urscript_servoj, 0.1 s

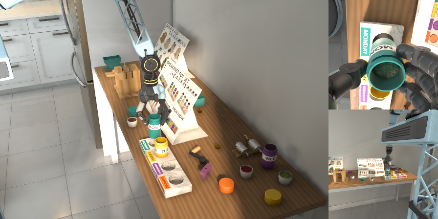R joints 10 61 -2 101 6 17 -12, 688 -132 166, 1 -1 -100, 100 -10 2, 52, tips 0 -34 175, 30 27 177, 0 41 179, -30 28 177. Torso joints 875. Base. Camera 144 -1331 969, 39 78 -50, 89 -46 -3
servoj([0.1748, 1.0664, -0.0395, 1.7713, 0.1108, 0.2902, -0.2032])
rq_move(168)
set_thumb([0.000, -0.034, 0.175])
set_index([0.030, 0.027, 0.177])
set_middle([0.000, 0.041, 0.179])
set_ring([-0.030, 0.028, 0.177])
set_torso([0.875])
set_base([0.000, 0.000, 0.0000])

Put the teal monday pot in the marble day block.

servoj([0.1746, 1.1057, -0.0371, 1.7727, 0.1115, 0.2239, -0.2021])
rq_move(193)
set_thumb([0.000, -0.022, 0.172])
set_index([0.030, 0.026, 0.177])
set_middle([0.000, 0.022, 0.176])
set_ring([-0.030, 0.025, 0.177])
set_base([0.000, 0.000, 0.0001])
